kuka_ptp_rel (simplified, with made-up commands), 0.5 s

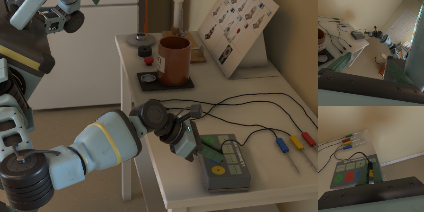R joints 142 88 -101 116 -126 53 -130, 578 -493 100, 82 -14 -56, -17 -99 0, 12. L joints 103 39 -8 135 -72 79 42, 342 116 309, 21 -93 -31, -87 -32 38, 110. Torso joints 290. Camera 140 -1437 864, 25 82 -52, 96 -27 3

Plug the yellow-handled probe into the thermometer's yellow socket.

R: PTP_REL {A1 -1.40, A2 -0.18, A3 -0.63, A4 0.60, A5 -2.20, A6 -0.97, A7 2.14}
R: GRIP(0.0)
